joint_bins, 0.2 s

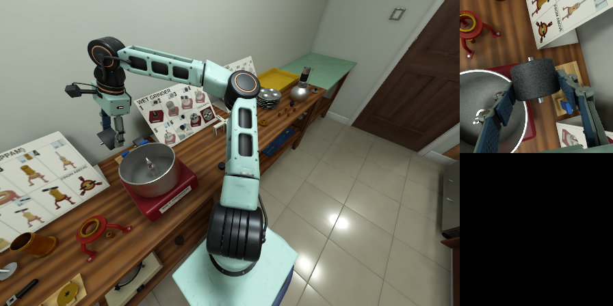R joints 56 69 107 95 118 -78 -49, 570 65 295, 24 38 -90, 96 2 27, 69. Torso joints 339. Base. Camera -26 78 672, 45 -48 -75, -73 -68 0

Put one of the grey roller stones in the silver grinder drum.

151 126 140 164 133 135 145 105 128 128 128 128
